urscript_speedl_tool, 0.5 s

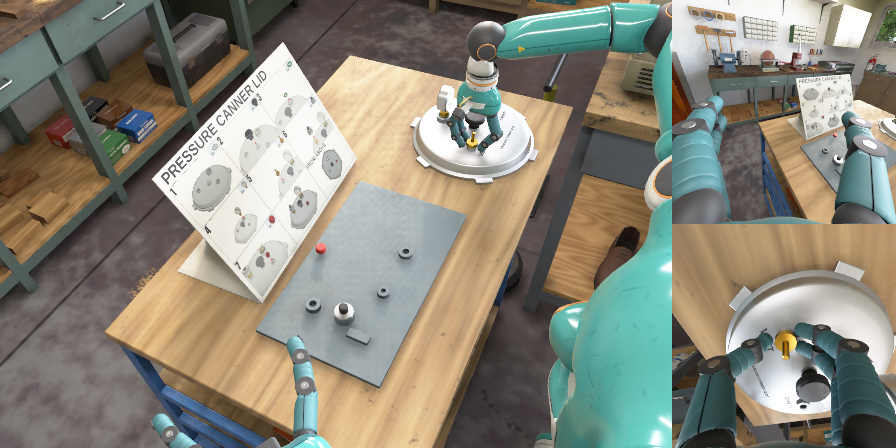R 236 801 926, 1 100 0, -78 0 63, 24, tips 0 -21 145, 12 20 147, -12 20 147. L -138 527 251, -56 7 83, 83 -2 56, 126, tips 0 75 145, 12 -74 147, -12 -74 147. Base. Camera 1709, -5 75 66, 100 7 0

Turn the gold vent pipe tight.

speedl(in_tool([0.002, 0.000, 0.000, -0.01, -0.01, 1.21]), a=5) # right
rq_move(250) # right
set_thumb([0.000, 0.007, 0.000]) # right
set_index([0.000, -0.005, -0.001]) # right
set_middle([0.000, -0.007, -0.001]) # right
speedl(in_tool([0.000, 0.000, 0.000, 0.00, 0.00, 0.00]), a=5) # left
rq_move(0) # left
set_thumb([0.000, 0.000, 0.000]) # left
set_index([0.000, 0.000, 0.000]) # left
set_middle([0.000, 0.000, 0.000]) # left
set_base([0.000, 0.000, 0.000])
